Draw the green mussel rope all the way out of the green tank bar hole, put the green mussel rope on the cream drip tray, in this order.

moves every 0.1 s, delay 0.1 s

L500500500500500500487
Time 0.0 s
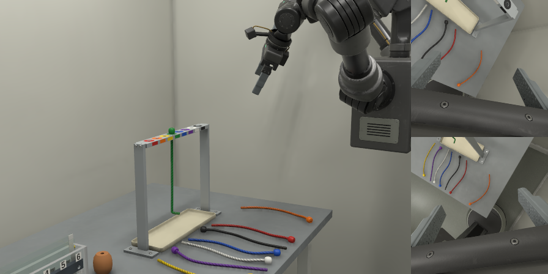C511 R567495717462589475479517596110e645461755 L540530629464584541515461591110e579485540

L494503501499500502500
L484508502498500504474
L469515503495500508500
L455520505494500511483
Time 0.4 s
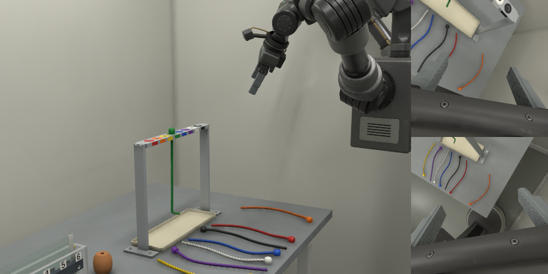C511 R567495717461589475479517596110e645461755 L536532629461583540516464592084e578484541

L447523506492499513500
L444524506492499514487
L444524505492499514500
L445524505492500515487
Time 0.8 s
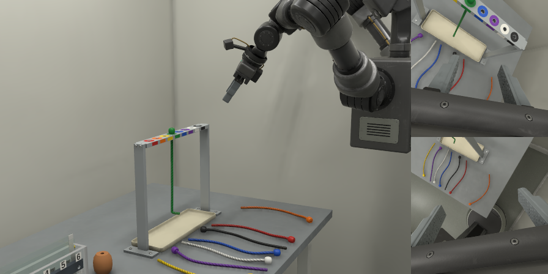C511 R566495717462589475479517596110e645461755 L516541631447579531520477595059e568481549

L445525505492500515500
L446526506492500515500
L451525506493499513500
L460523505494499512500
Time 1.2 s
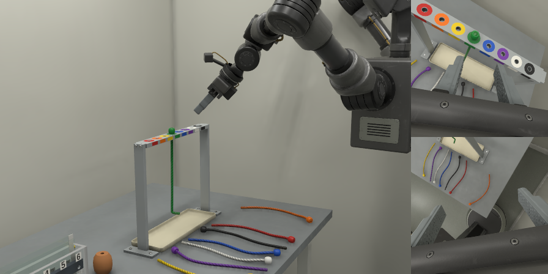C511 R567495717461589476479517596110e645461755 L494551633433571522523492597047e555482560

L471517503496500509500
L481512502497500506500
L489506501499500504500
hold
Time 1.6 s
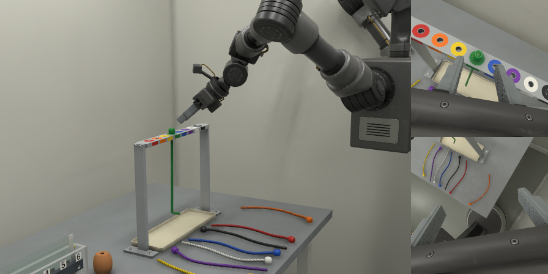C511 R566495717462589475479517596110e645461755 L484558634426565518523500597047e547484567

L499500500500500501500
hold
hold
L494506502500500500492
L486512503
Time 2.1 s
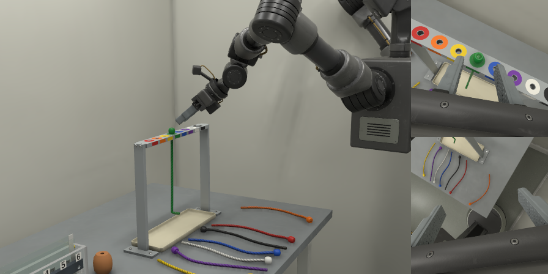C511 R567495717462589475479517596110e645461755 L483558635425564518523500597047e546485568

L481516504
L482516504
L487513504
L492508502
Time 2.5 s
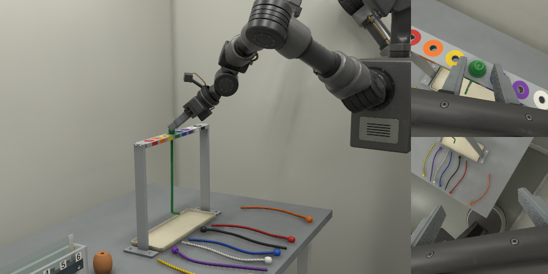C511 R566495717462589475479517596110e645461755 L476565636425564518523500597039e542488571

L496502501
hold
hold
L500500500500500500462
hold
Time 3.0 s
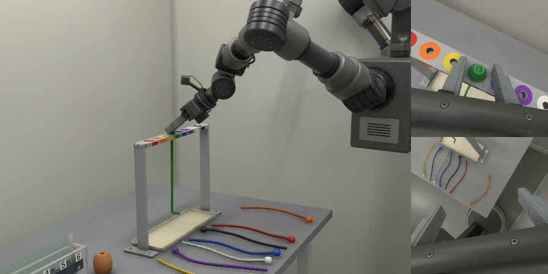C511 R567495717462589475479517596110e645461755 L474566636425564518523500597039e540490572

hold
hold
hold
hold
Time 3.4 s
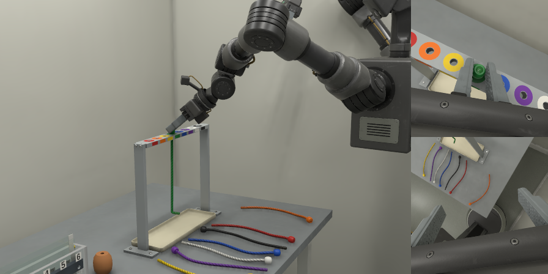C511 R567495717462589475479517596110e645461755 L474566636425564518523500597019e540490572

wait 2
L501489500
L501477500
L501461501
L501450500
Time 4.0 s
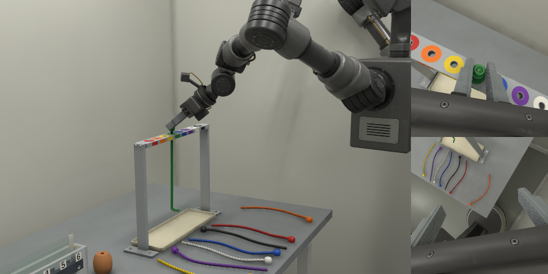C511 R566495717462589475479517596110e645461755 L474562636425564518523500597019e542488571

L500442500e520477497
L500439500e520477498
L500438500
L500438500
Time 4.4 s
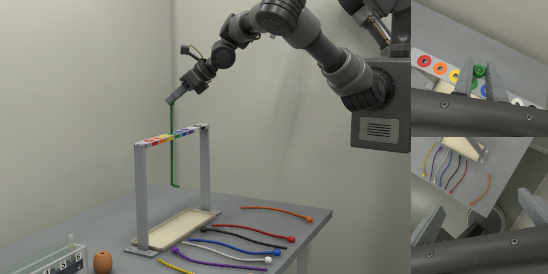C511 R567495717462589475479517596110e645461755 L474541636425564518523500597019e549480570

L500439500
L501440501
L501446501
L500451500
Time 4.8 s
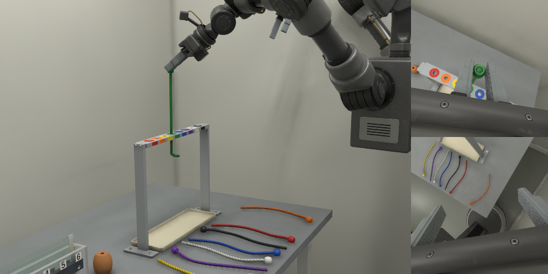C511 R567495717462589475479517596110e644461755 L474517636426564518523500597019e558470572

L499459500
L500464500
L500468501e504494507
L501477500e497500504
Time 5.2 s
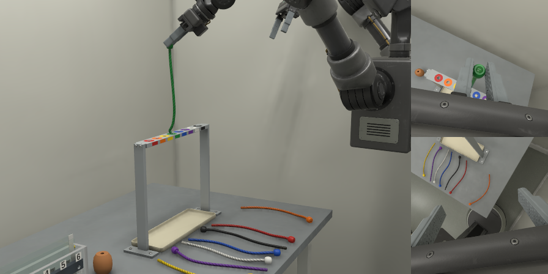C511 R566495717462589475479517596110e644461755 L474500636426564518523500597019e563463576

L501488500e496502502
hold
hold
hold
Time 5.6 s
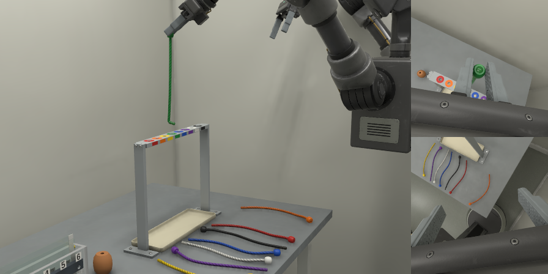C511 R567495717462589475479517596110e645461755 L475494636425564518523500597019e563463577

hold
hold
L503500499
L506502497
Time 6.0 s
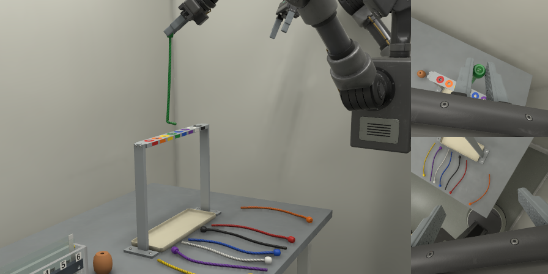C511 R567495717462589475479517596110e644461755 L475494636425564518523500597019e563463577

L511505494
L515509492501500500500
L519516492502500499500
L521523494504500498500
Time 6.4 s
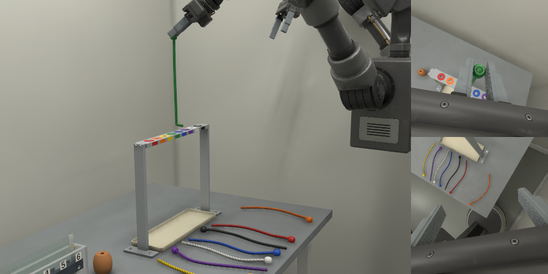C511 R566495717462589475479517596110e644461755 L478496635425564518523500597019e564464573

L522532496505500498500
L521539498507500497500
L519546500509500497500
L516552503512500496500
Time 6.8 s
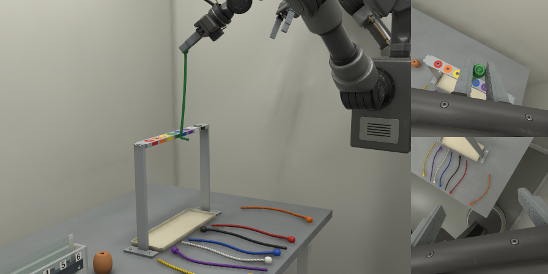C511 R567495717462589475479517596110e644461755 L487507633426564522523493597019e564471563

L512556507514499497500e480542476
L508556509515498497500e478545480
L506557510516498497500
L505557509517498498500
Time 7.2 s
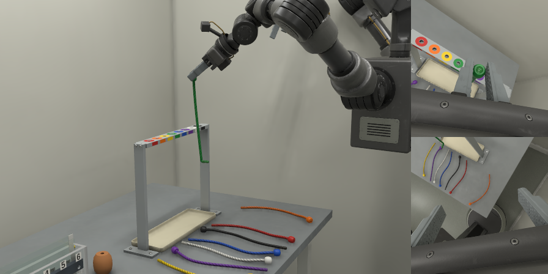C511 R567495717462589475479517596110e645461755 L492528635428562533521474594019e557486554

L504557508518497498500
L503557507519496499500
L501556505519496498500
L499556502518496498500
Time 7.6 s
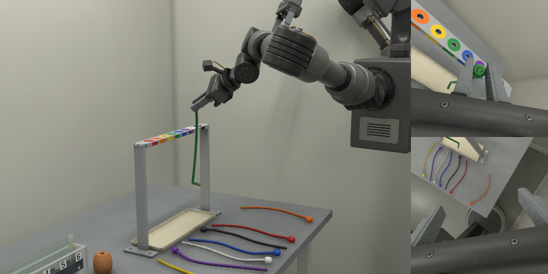C511 R567495717462589475479517596110e645461755 L493551638428555544516452586019e550509547

L495554499517496497500
L492554495515496497500e522608487
L489552491513497496500e532602493
L485550486511497495500
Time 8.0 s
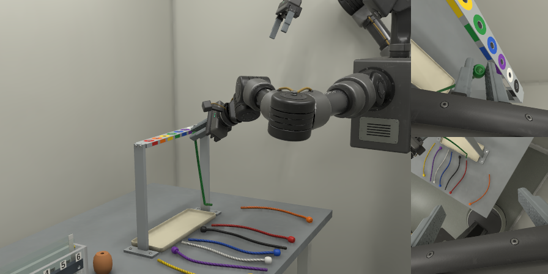C511 R566495717462589475479517596110e645461755 L492570638428547551510435575019e553546540

L481547481509498494500
L479546478506499493500
L477544475504500493500
L476544473502501492500
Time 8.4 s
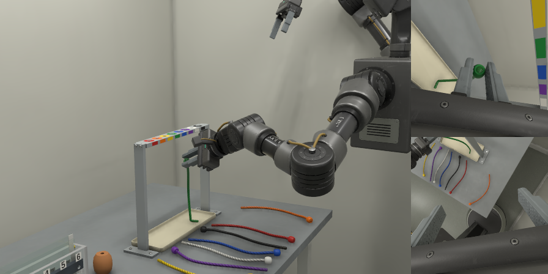C511 R567495717462589475479517596110e645461755 L484592631430545555502424565019e566574540

L476544473501501492500
L477544475500501492500
L479546478500501491500
L481547481499501491500
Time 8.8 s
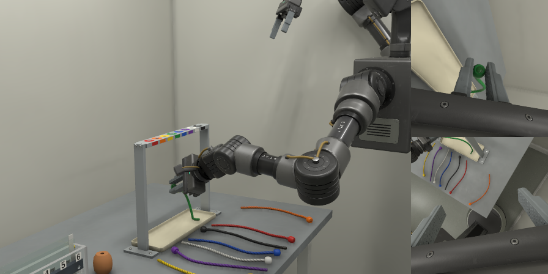C511 R567495717462589475479517596110e645461755 L475609621436551557494423563019e568578542

L483546485499500491500
L485545487498499491500
L488539490498498492500
L490534493498498493500
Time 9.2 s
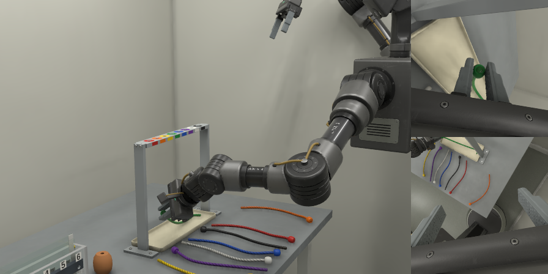C511 R567495717462589475479517596110e645461755 L468628615443559557485424564019e562580546

L493527495499498494500
L495520497499498495500
L497513498
L498508499499499498500
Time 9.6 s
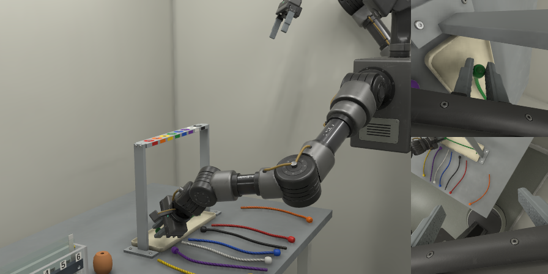C511 R567495717462589475479517596110e645461755 L465639612447565555477427564019e558583552

hold
hold
hold
L500500500500500500513
hold
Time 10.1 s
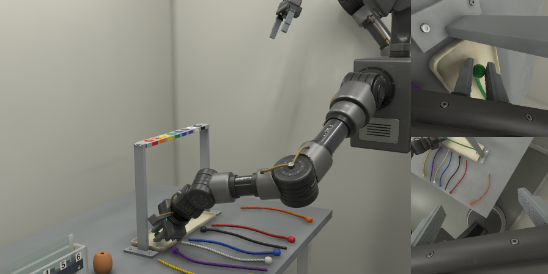C511 R567495717462589475479517596110e644461755 L464641612448566554475428565019e557583553

hold
hold
hold
hold
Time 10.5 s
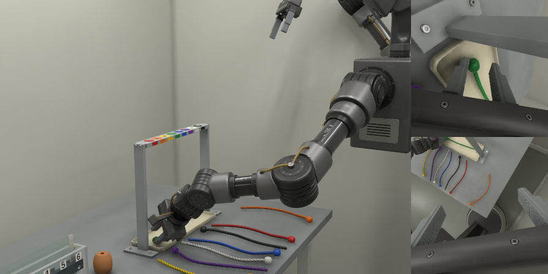C511 R567495717462589475479517596110e644461755 L464642612448566554475428565032e557583553

L502497499
L506490494
L512481488500500500508
L518471481e516481473
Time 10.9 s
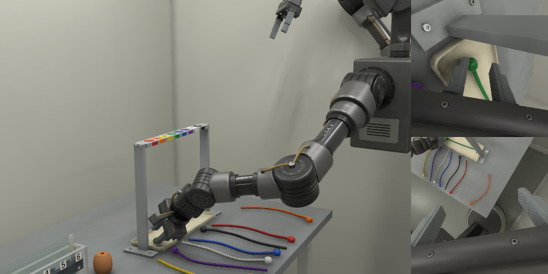C511 R566495717462589475479517596110e644461755 L465640611448566554475428565032e558582552

L523463476500501500528e520476469
L525459474e523473468
L525460475500500500526
L522463477
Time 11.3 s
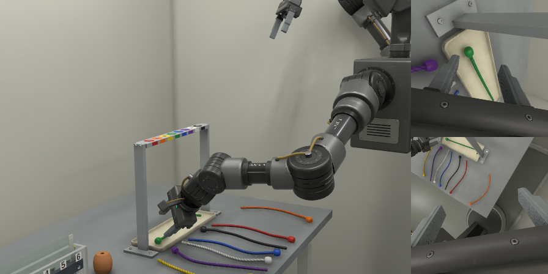C511 R567495717462589475479517596110e644461755 L473627602448566554476428565060e565573540

L519468479
L515475484
L510484489
L505491494
